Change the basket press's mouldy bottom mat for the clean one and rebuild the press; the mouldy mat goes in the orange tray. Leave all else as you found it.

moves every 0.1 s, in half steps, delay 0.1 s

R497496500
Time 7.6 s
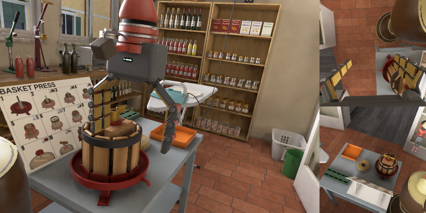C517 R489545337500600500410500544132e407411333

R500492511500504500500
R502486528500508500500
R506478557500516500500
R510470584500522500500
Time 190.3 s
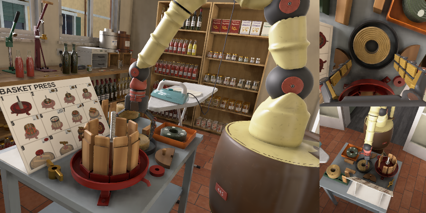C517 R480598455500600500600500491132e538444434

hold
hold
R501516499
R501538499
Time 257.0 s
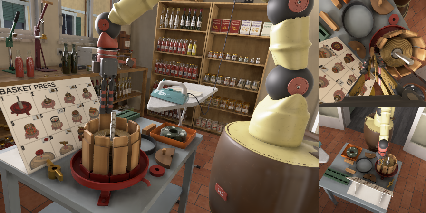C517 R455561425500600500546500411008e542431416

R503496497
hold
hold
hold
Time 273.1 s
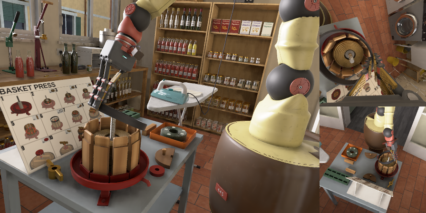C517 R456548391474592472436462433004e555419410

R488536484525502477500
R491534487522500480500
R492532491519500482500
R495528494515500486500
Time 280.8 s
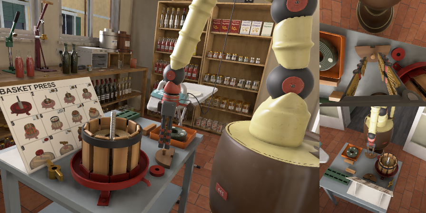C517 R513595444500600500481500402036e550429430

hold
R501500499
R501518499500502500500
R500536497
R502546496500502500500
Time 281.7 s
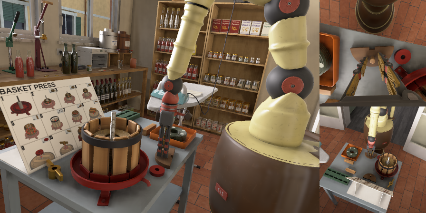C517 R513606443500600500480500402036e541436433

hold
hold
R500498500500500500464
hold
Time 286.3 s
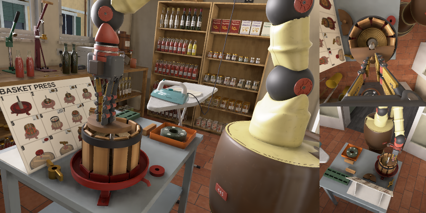C517 R462556393500600500590500456015e547424404

hold
R503496503
R504498504501502499500
R505500506
R504506502
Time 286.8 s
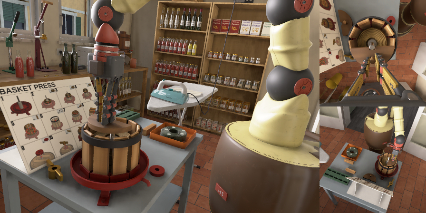C517 R462556393500600500589500455015e546424404

R503508500
R503508500
R501508501
R503508503
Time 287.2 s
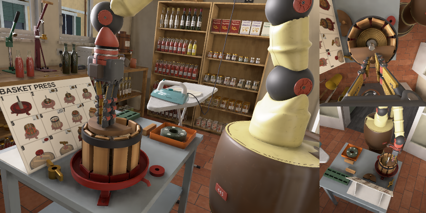C517 R462559393500600501589500455015e545425403

R503508500
R503508500
R503508500
R503510500
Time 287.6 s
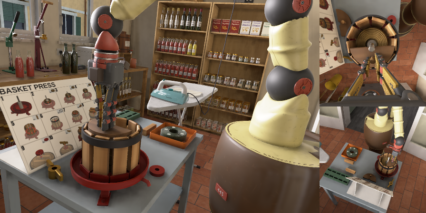C517 R462561393500600501589500455015e544425403

R503508500
R503508500
R501508501
R501510501
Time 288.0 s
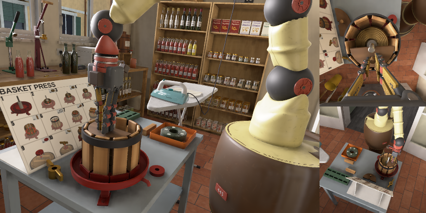C517 R462564393500600501589500455015e543426403

R501508501
R503508500
R503508500
R503508500
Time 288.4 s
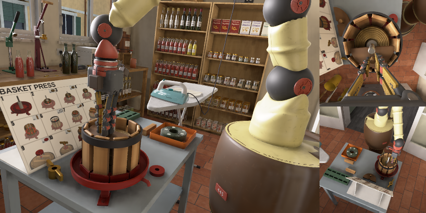C517 R462566393500600501589500455015e541427403

R503508500
R503508500
R503506500
R503496500
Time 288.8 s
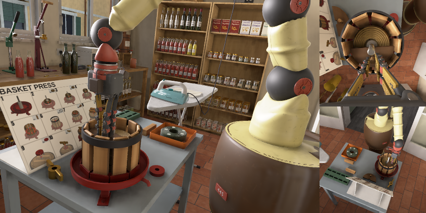C517 R463568393500600501589500455015e540428403

hold
hold
R501496501
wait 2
R503496500500500500520
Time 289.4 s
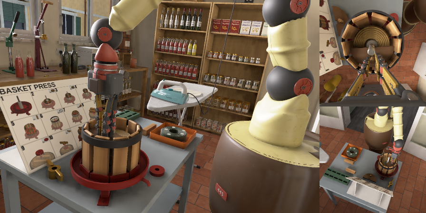C517 R462568393500600500589500455015e541428403

hold
hold
hold
hold
R501498501
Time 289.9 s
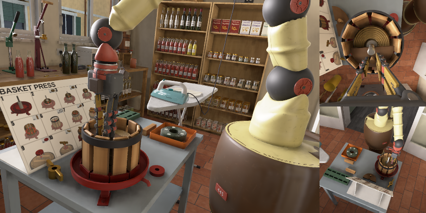C517 R463568393500600501589500455031e541428403

hold
hold
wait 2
R503496500
R503492500
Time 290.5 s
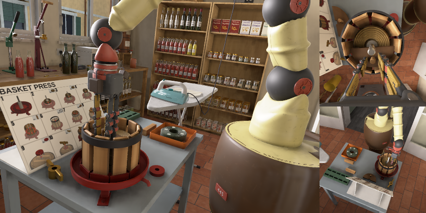C517 R462568393500600501589500455036e540428403

R503486500
R503472500
R503458500
R500440500
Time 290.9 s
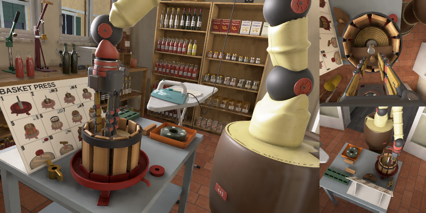C517 R463562393500600500589500455036e543426403

R501428501
R501420501
R501424504500504500500
R493436528500524500500
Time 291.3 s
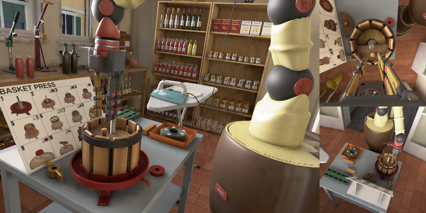C517 R463549394500600500589500454036e550421404

R484454556500546500500
R476484580499564499500
R472510591500572500500
R472532597500578500500
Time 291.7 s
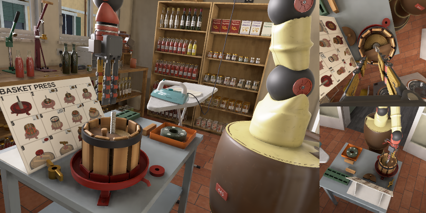C517 R458545407500600500564500423036e548422409

R471540598501582501500
R472550599501584501500
R472558599501584501500
R472572597501582501500
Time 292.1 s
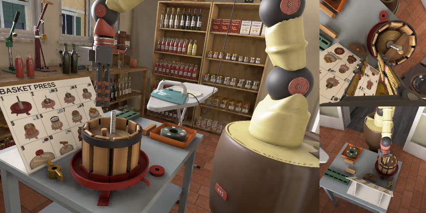C517 R451555428500600499511499401036e539428418

R472584591501576501500
R477598578501566501500
R484606562501552501500
R490612539501536501500
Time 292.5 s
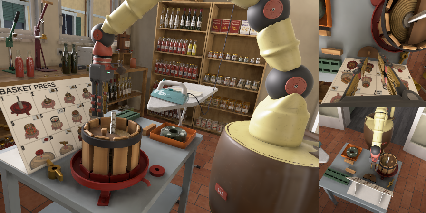C517 R446574444501600499465499406036e527440427

R495610521503520503500
R500588508503508503500
R503562500
R503532497
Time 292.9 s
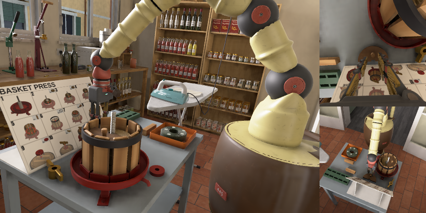C517 R445593448501600499456500410036e519450430

R503512497
R501500499
hold
hold
hold
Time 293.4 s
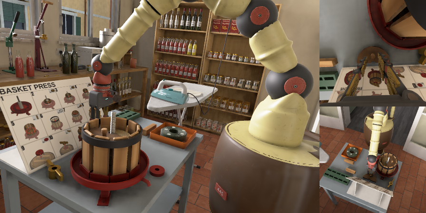C517 R445595447500600500456500410036e518451430

R503518497
R503538497
R503550497
R500540500
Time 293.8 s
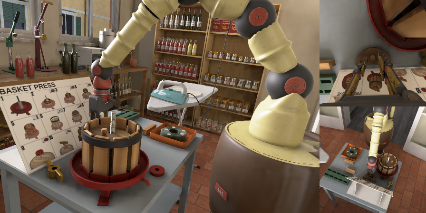C517 R445603447500600500456500410036e516456431

R501522499
R503504500
hold
R504496499
